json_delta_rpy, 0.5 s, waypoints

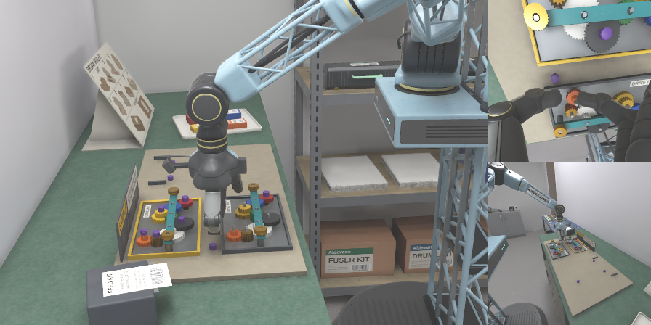R 559 413 62, 0 -10 -99, -2 -99 10, 21, tips 0 -24 158, 30 122 159, 0 21 160, -30 124 157. Base. Camera 407 1512 639, 8 -92 -37, -100 -7 -3

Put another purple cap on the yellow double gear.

{"arm": {"position": {"x": 11.5, "y": 21.5, "z": -7.4}, "rotation": {"roll": 0.5, "pitch": 0.1, "yaw": 1.0}, "thumb": {"thumb_x": 0.0, "thumb_y": 0.0, "thumb_z": 0.1}, "index": {"index_x": 0.0, "index_y": 3.9, "index_z": -4.0}, "middle": {"middle_x": 0.0, "middle_y": 0.1, "middle_z": -0.1}, "ring": {"ring_x": 0.0, "ring_y": 0.1, "ring_z": -0.1}}, "base": {"forward": 0.1, "left": 0.0, "turn_left": 0.0}}
